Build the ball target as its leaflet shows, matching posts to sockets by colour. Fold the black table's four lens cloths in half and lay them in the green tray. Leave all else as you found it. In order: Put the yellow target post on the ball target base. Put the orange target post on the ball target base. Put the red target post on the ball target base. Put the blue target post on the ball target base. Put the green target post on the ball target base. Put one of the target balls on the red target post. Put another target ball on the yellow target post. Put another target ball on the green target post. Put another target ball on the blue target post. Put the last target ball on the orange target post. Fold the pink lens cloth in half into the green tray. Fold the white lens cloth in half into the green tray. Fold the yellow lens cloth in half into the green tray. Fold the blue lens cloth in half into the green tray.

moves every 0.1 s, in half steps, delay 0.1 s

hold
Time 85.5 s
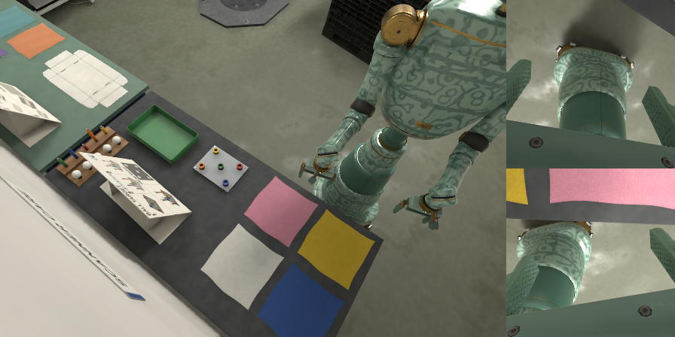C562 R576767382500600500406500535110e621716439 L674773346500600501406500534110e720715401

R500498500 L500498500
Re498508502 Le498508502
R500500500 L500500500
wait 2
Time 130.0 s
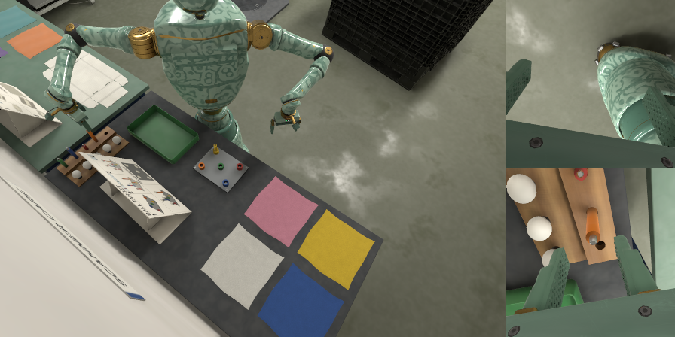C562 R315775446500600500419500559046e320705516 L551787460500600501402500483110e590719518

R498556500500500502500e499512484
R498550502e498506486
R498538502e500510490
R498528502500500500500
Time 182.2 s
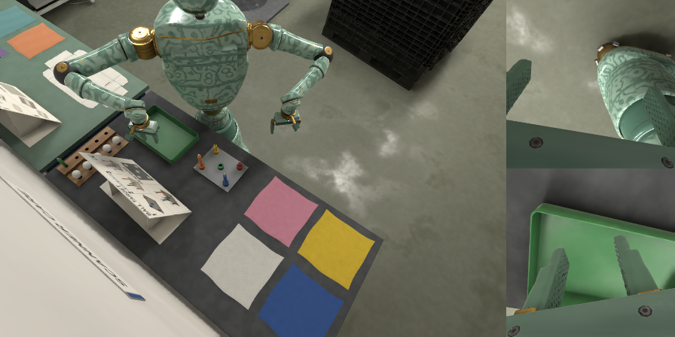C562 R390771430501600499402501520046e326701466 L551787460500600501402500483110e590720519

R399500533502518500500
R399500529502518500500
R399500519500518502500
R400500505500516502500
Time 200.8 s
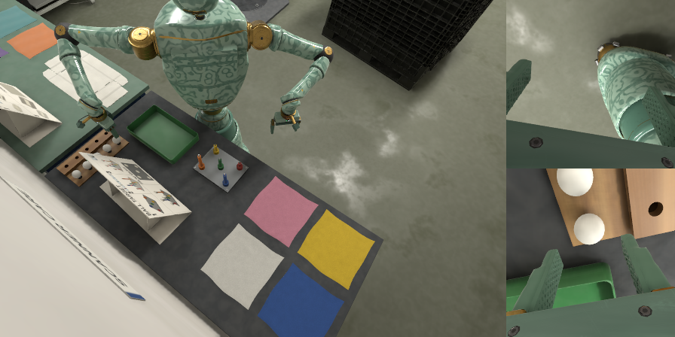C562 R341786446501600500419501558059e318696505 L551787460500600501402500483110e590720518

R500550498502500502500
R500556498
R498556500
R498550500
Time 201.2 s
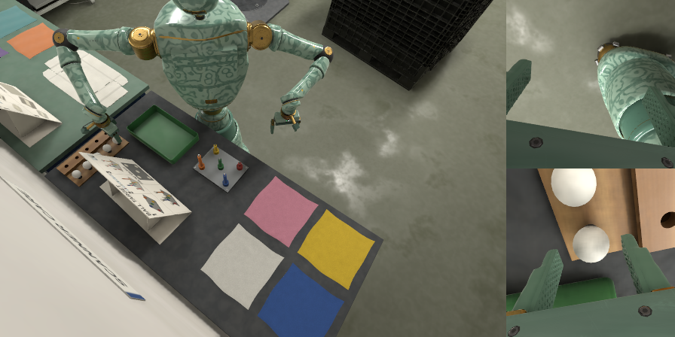C562 R341798446500600501419500558059e318698497 L551787460500600501402500483110e590720518

R500540500
R500528500
R500514500
hold
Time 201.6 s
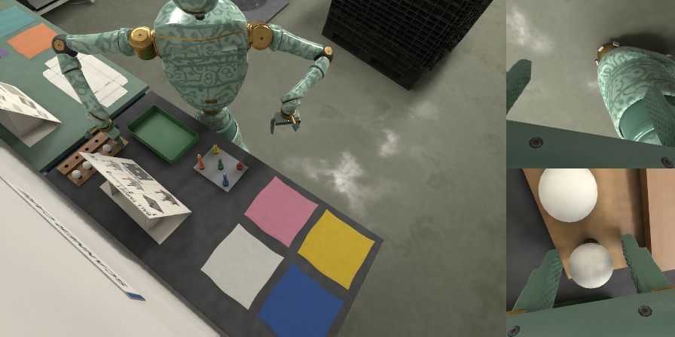C562 R341804445500600501419500558059e318700493 L551787460500600501402500483110e590720518

R500498500500500502500
R500498502500500502460
R500500500500500500460
R500500500500500500462
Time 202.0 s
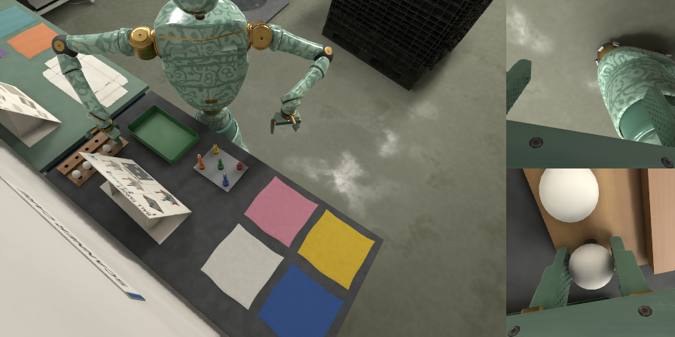C562 R341804445499600500419499558036e318700493 L551787460500600501402500483110e590720519

hold
hold
hold
R500474500e497498526 Le500500502
R502446500498502498500
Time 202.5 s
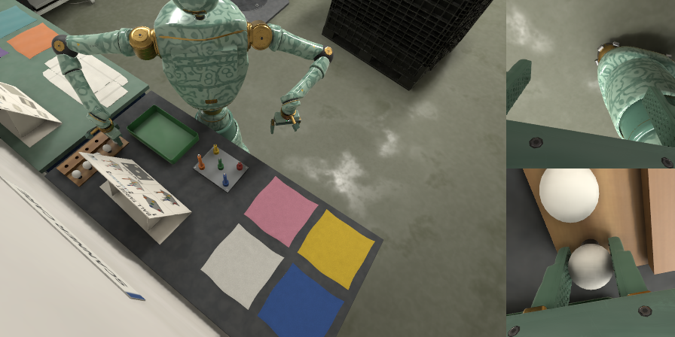C562 R341804445499600501419499558035e318700494 L551787460500600501402500483110e590720519

R508422499
R515412497500498498500
R536420490500488500500
R560438484502476500500
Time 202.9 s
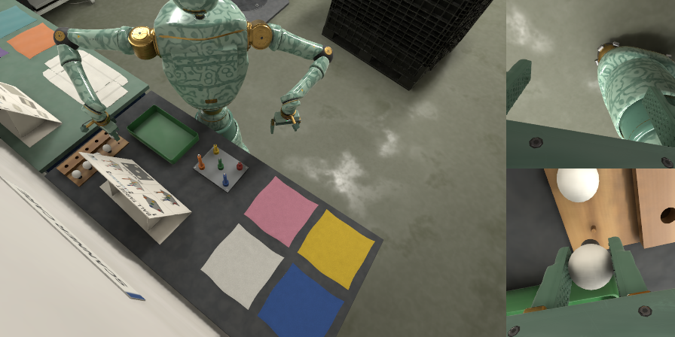C562 R343787445500600499418501558035e318697503 L551787460500600501402500483110e590720519

R581454480502468500500
R594466476500466498500
R600474475500472498500
R600476473500478500500
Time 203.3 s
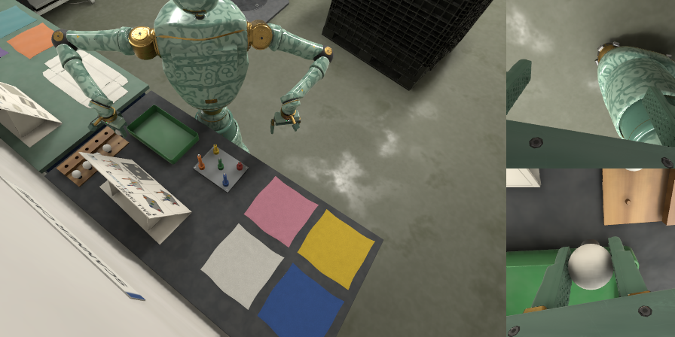C562 R358779441500600500409500541035e318697496 L551787460500600501402500483110e590720519

R600480473500480500500
R601482471500482500500
R603482471500482498500e540510391
R603480471500482498500
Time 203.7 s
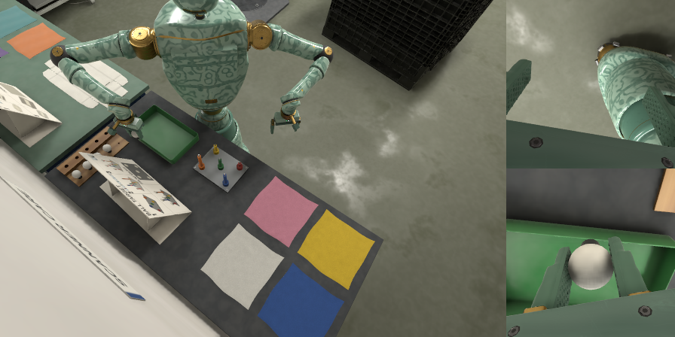C562 R382774434500600500403500525035e324702470 L551787460500600501402500483110e590720519

R601480469500482500500
R601482471500484500500
R601484471500484500500
R602484475498484498500
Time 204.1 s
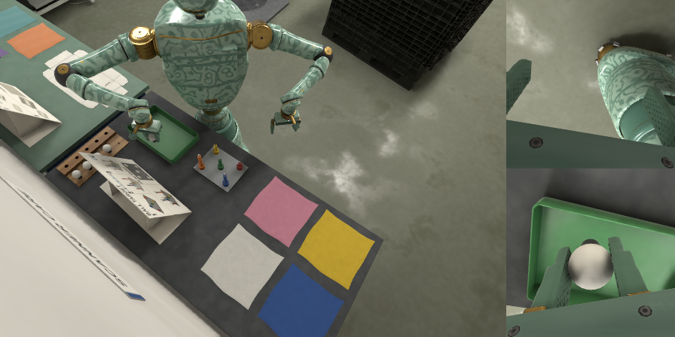C562 R403771428500600500401500513035e338702448 L551787460500600501402500483110e590720519

R603488480498486498500
R605494482498490498500
R604498484500492500500
R606498486500492500500
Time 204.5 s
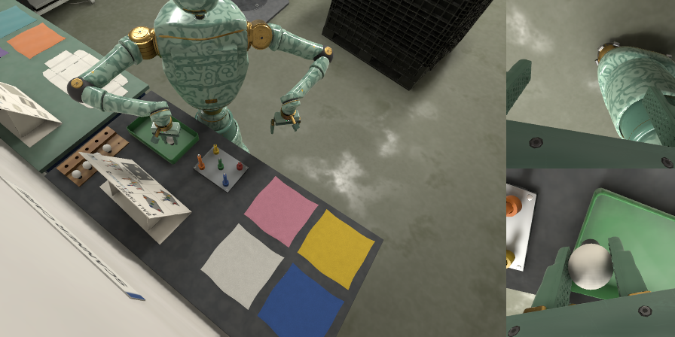C562 R422769424500600500400500505035e352702435 L551787460500600501402500483110e590720519

R606496486498490498500
R606496486498490498500
R604498484498492498500
R606498484498492498500
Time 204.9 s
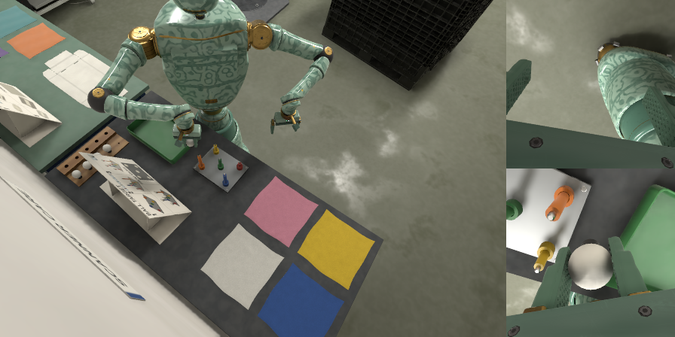C562 R448768421500600500400500497035e379702424 L551787460500600501402500483110e590720519

R606498484498490498500
R606498486498490498500
R606498484498492498500
R606498484498492498500
